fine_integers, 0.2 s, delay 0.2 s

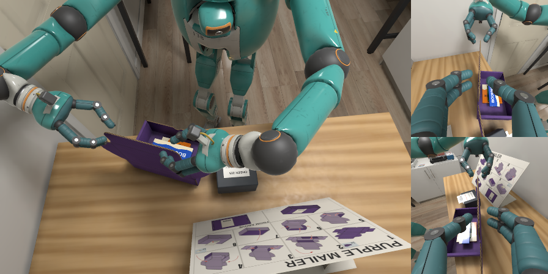R 634 -106 291, -1 86 -51, 100 0 -2, 25, tips 0 -21 145, 12 21 146, -12 21 146. L 632 68 294, -1 -87 -49, -100 1 1, 24, tips 0 21 145, 12 -20 147, -12 -21 146. Base. Camera 809 241 789, -40 -20 -89, -30 95 -8
63375,-10554,29116,-15931,-15742,-8936,2529,0,-2109,14509,1152,2136,14634,-1152,2124,14644,63195,6793,29412,15700,-15717,9122,2426,0,2085,14508,1152,-2031,14655,-1151,-2070,14647,0,0,0

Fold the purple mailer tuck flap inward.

63390,-10145,26607,-15460,-15321,-9394,1595,0,-1646,14500,1151,1663,14622,-1151,1652,14632,63139,6372,26825,15248,-15216,9493,1300,0,1626,14512,1152,-1438,14660,-1151,-1457,14653,-7,-7,2
